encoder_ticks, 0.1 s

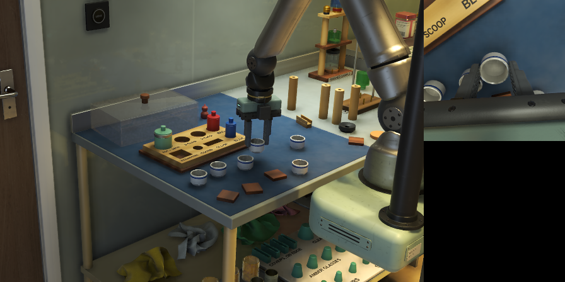R joints -3 28 -3 123 2 29 24, 459 7 58, 0 0 -100, -42 -91 0, 41. Torso joints 473. Camera -627 1219 738, 66 -64 -39, -68 -73 3
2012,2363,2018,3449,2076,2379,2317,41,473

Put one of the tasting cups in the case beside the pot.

1972,2394,2007,3354,2084,2444,2377,37,473
